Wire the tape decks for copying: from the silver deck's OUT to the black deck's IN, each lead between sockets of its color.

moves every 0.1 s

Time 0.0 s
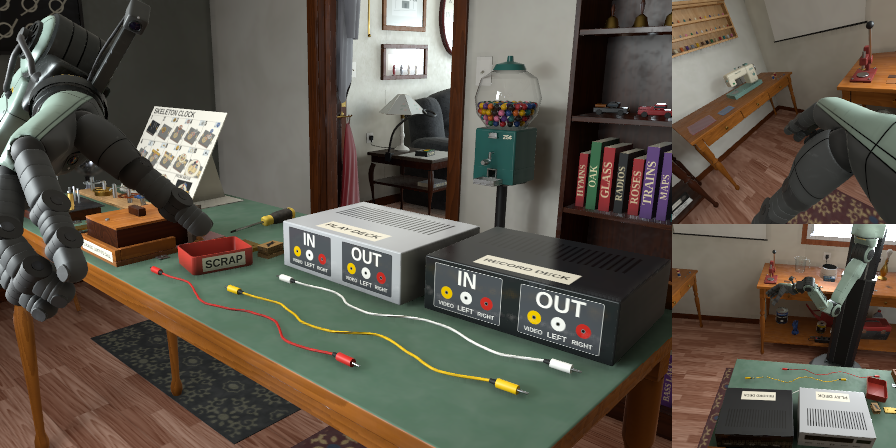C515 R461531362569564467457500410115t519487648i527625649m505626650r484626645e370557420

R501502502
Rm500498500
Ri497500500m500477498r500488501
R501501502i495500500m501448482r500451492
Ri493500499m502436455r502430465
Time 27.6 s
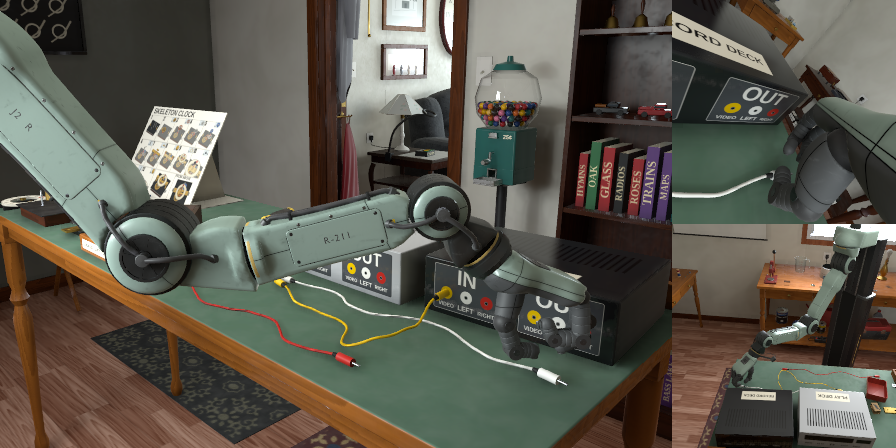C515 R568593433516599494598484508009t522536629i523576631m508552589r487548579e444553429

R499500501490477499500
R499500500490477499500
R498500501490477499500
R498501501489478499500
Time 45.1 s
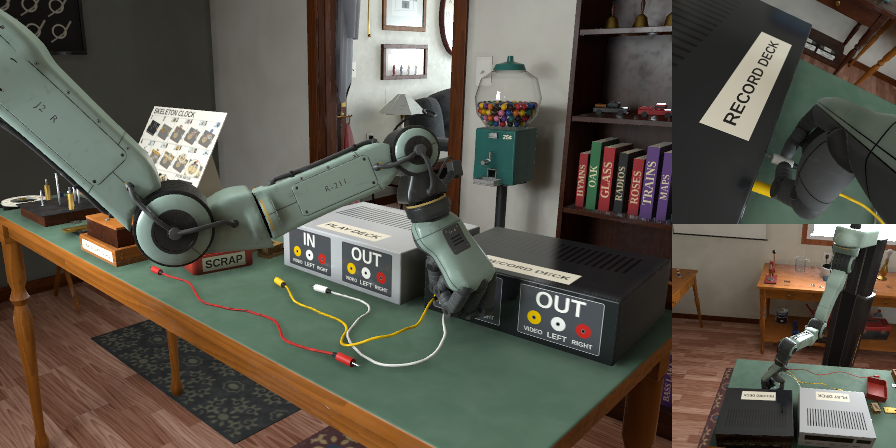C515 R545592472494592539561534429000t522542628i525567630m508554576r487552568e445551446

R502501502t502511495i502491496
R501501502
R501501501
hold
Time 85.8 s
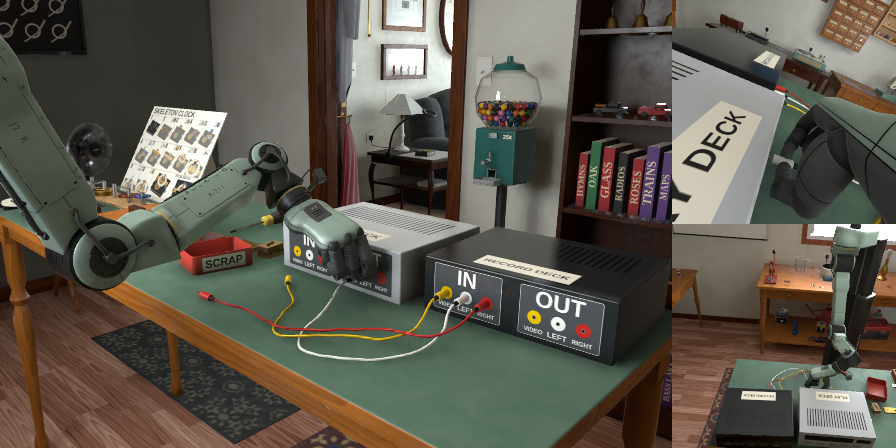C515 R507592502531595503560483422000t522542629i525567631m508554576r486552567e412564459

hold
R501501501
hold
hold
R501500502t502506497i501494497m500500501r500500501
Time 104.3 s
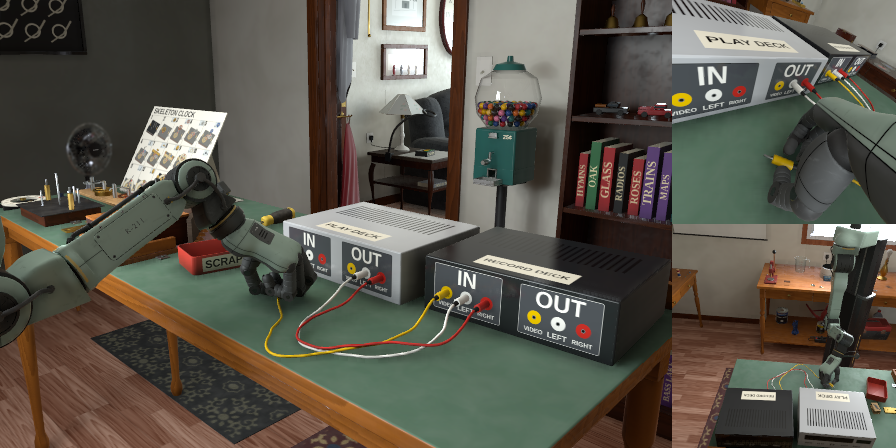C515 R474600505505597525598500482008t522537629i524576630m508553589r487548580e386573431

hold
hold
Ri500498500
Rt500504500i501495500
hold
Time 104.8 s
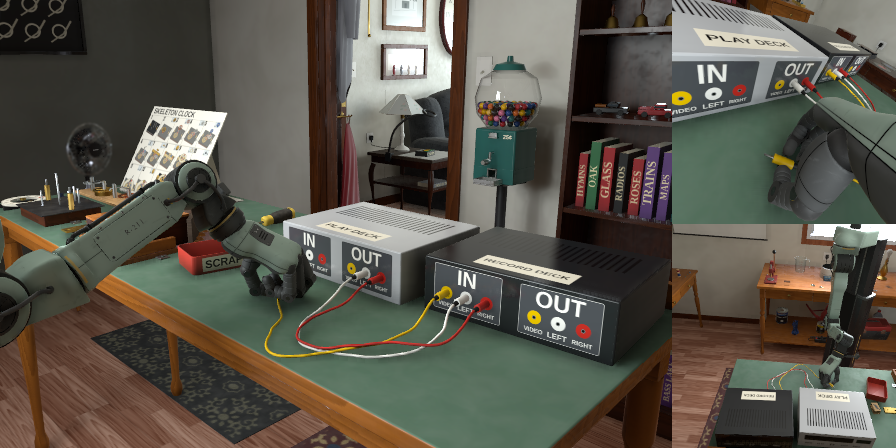C515 R474600505505597525598500482005t522539629i524573631m508553589r487548580e386573431

Ri501495500
Ri500495500
Rt500502500i500495500
Rt500503500i499500500
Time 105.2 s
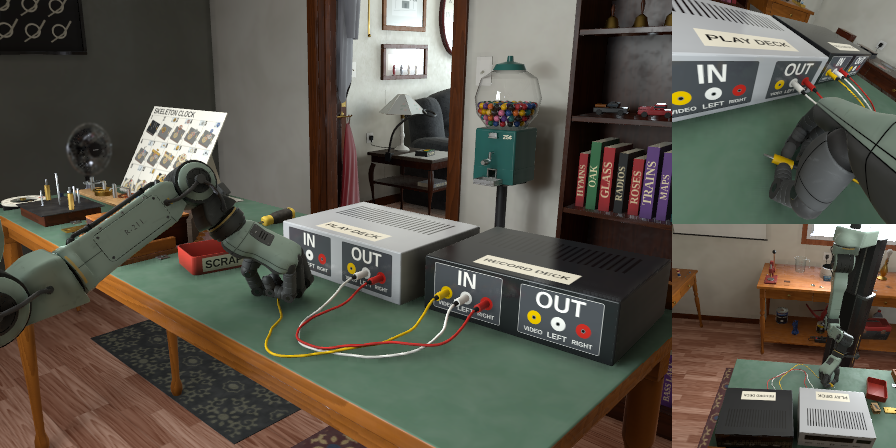C515 R474600505505597525598500482001t522541629i524568631m508553589r487548580e386573431

Rt500502498i500497498r500500499
Rt501506496i502493496m500500496r500500497
Rt501509495i502489494r500500496
Ri502491495m500500496
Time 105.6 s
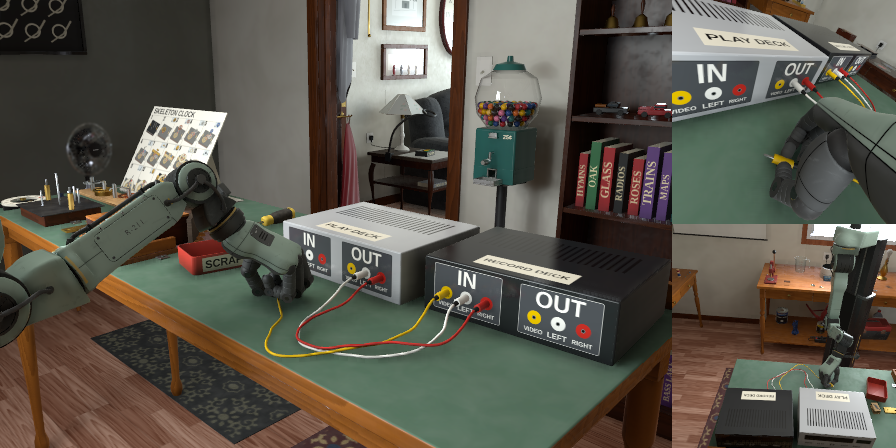C515 R474601505505597525598500482000t522542628i525567630m508553585r487548576e386573431

Rt501510496i502490496m500500496r500500496
Rm500500496
Rt501507497i501494497m500500496r500500497
Rt500504498i499497498m500500496r500501497
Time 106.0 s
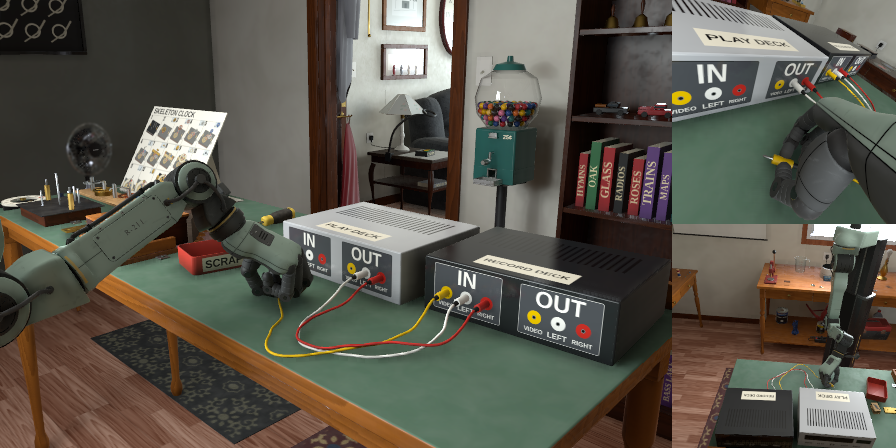C515 R474600505505597525598500482000t522542628i526566630m508553581r487548573e386573431

Rr500501497
R500500500t501504498m500500497r500501497
R500495500m500501497r500501497
R500489500
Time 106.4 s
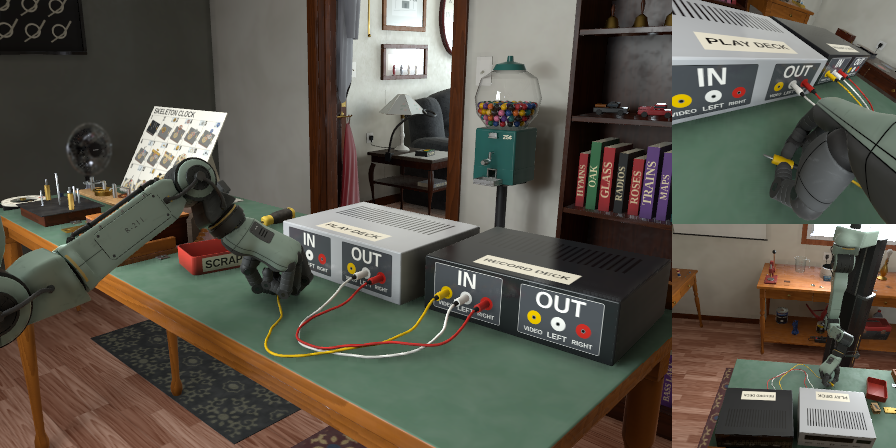C515 R474599505505597525598500481000t522542628i525567630m508554576r486550569e386573431

R501482500500503499500
R503476499499507497500r500502499
R508473498497513494500t501505498i501495498
R514474496495519491500t501506497
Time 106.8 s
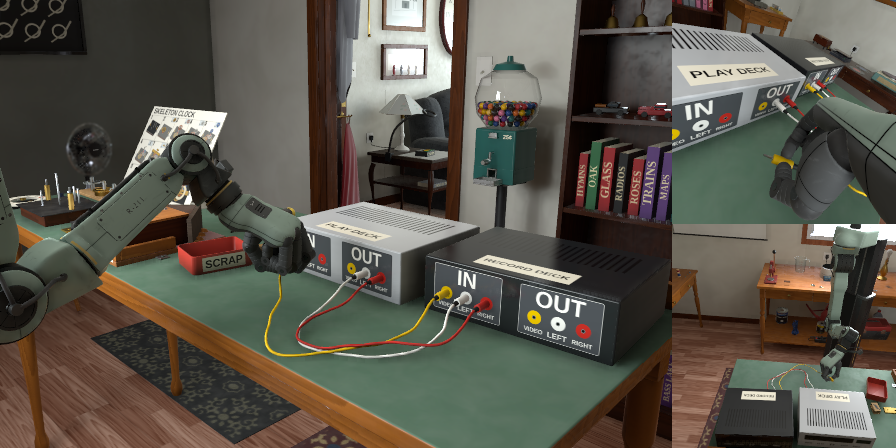C515 R477587504515597521594492467000t523542628i525567630m508554576r486552567e389573435

R521482494495523490500t501507497i501493497
R526491494495524489500t501509496i501492496
R529500498494524489500t501510496
R530507503494523489500t501511495i502491495
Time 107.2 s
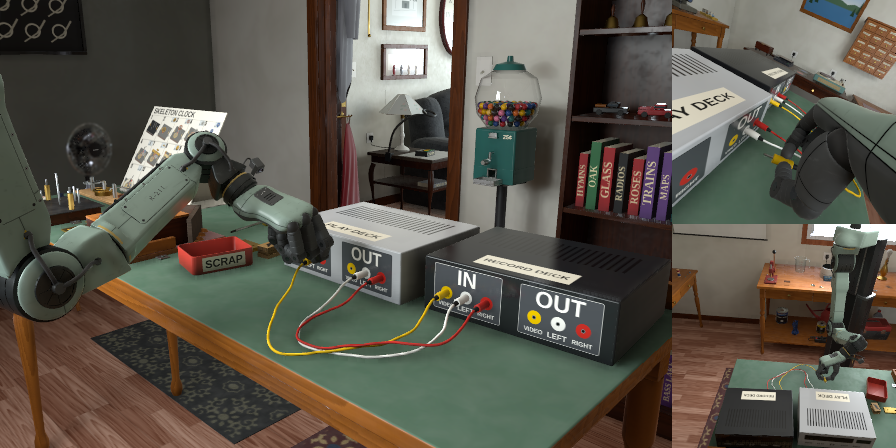C515 R490584501535593504574475437000t523542628i525567630m508554576r486552567e397571447

R527511509495519491500
R521513512496514493500t501511495i502489494
R514511512498507496500
R509509509500502499500
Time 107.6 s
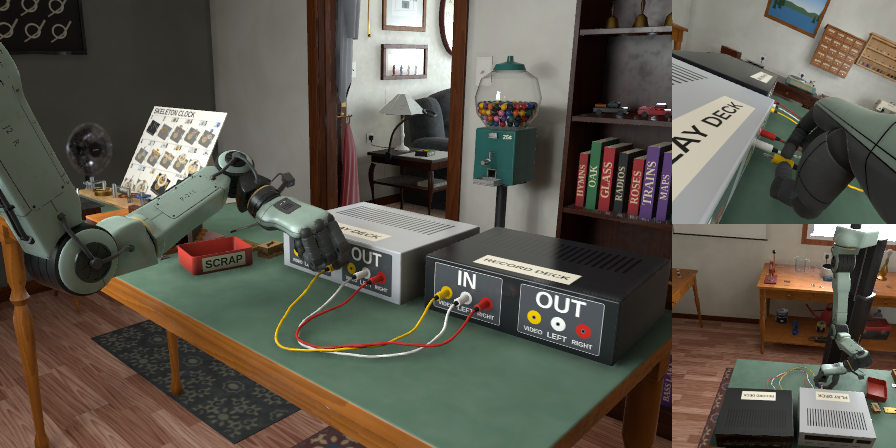C515 R499588506543590493559466427000t522542628i525566631m508554576r486552567e405566459

R505505504t501509496i502491495
Rt501506498i501494497
Rt501505498i501495498
hold
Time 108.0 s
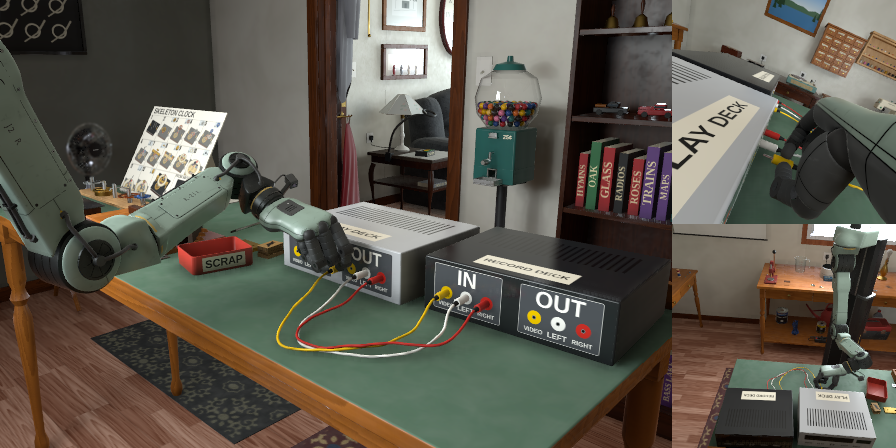C515 R499589506543590493559466427000t522542629i525567631m508554576r486552567e405566460

R500502500
R501504501499500501500
R501506502498500502500
R502506503498500502500
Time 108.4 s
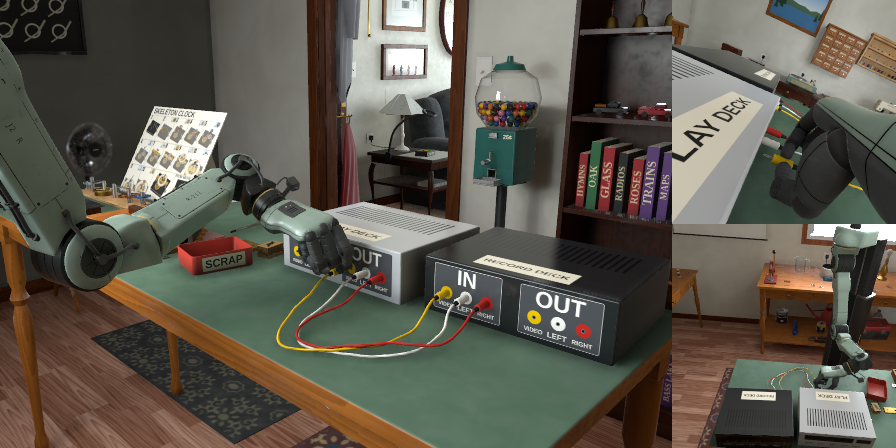C515 R500590506542591492560466427000t523542629i525567631m508554576r486552567e406565461

R502505504
R502503504
R502502503
R503501502
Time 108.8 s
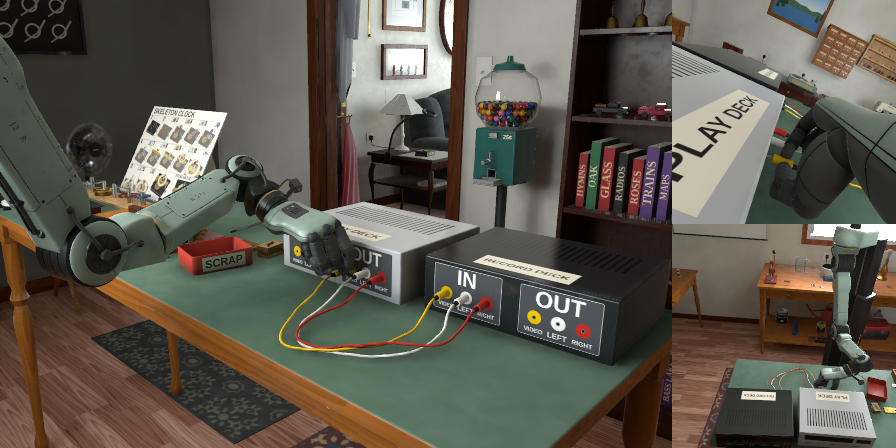C515 R501592508541591491560466428000t523542629i525567631m508554576r486552567e407564462

R503501502
hold
R501501501
hold
hold
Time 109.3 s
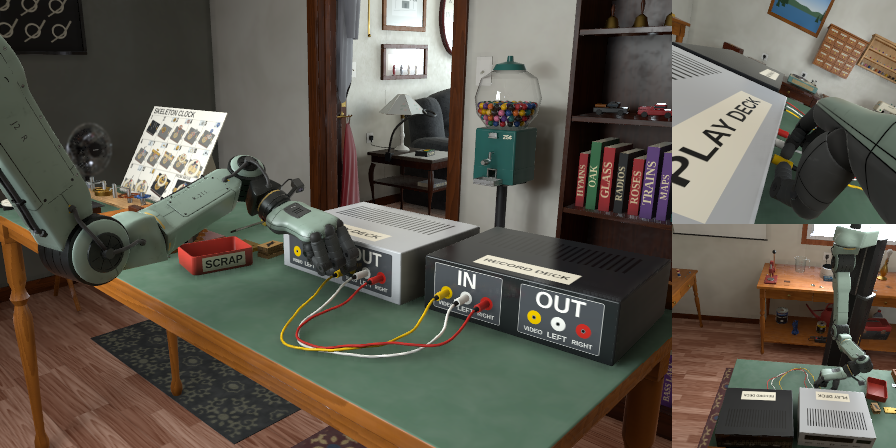C515 R501592509541591491560466428000t523542628i525567631m508554576r486552567e408564463

R501501501t500506497i501493496
R502501503t501510495i502490494m500500501r500499501
R504500505t502513494i503487492
R505500506t502516492i503485490
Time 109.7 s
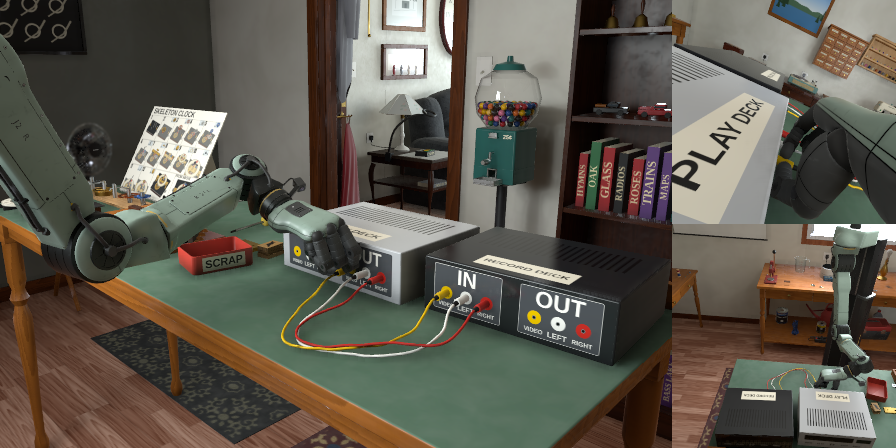C515 R502591510541591491560466428000t522543628i528567631m508554577r486551568e409563464

R505500506t503518491i503482489r500501500
R505501507t504520489i501480486m500500499
R505501507t506523487i503478484
R506501507t507525485i506475481
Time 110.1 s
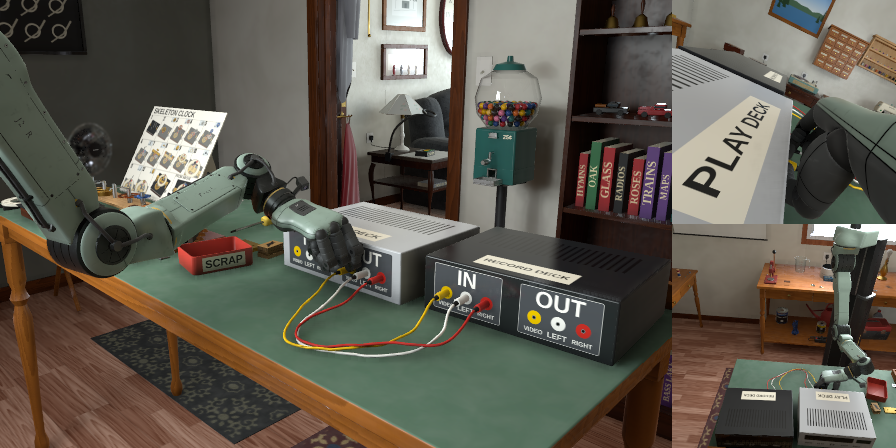C515 R504591512541591491560466428000t520544628i525567632m508554576r486552568e410562466

R506501506t507525484i506474480r500500499
R504501503
R501501501t507525485i506474479
R499501498
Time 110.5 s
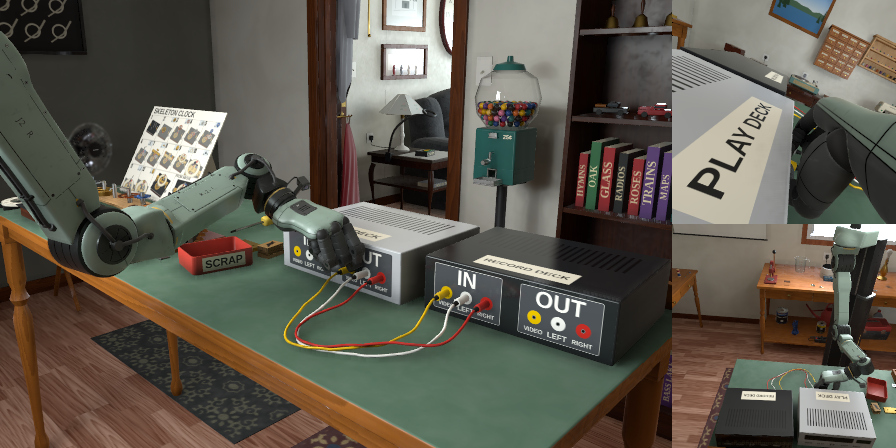C515 R504591512541591491560466428000t520544628i525567632m508554576r487552567e410562466

R499501498
hold
R499501499
hold
Rt505520489i504479485
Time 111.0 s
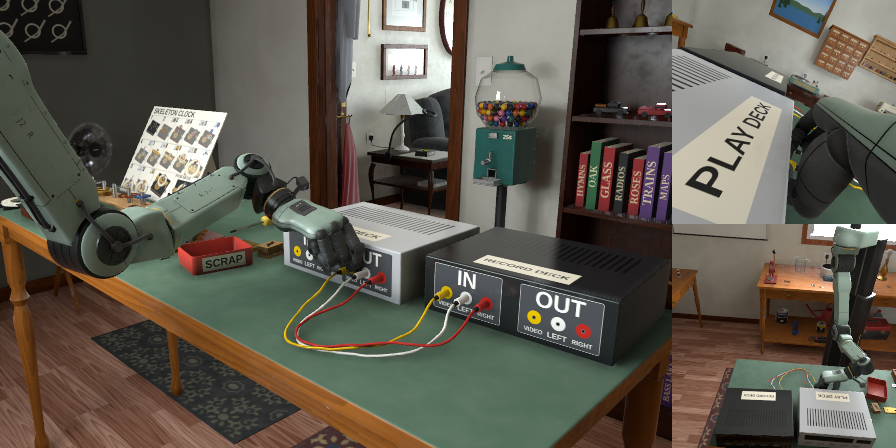C515 R504591512541591491560466428000t521544628i525567632m508554576r487552567e410562466

Rt501507497i501492496
Rt500499500i500501500
hold
Rt500499500i500501500
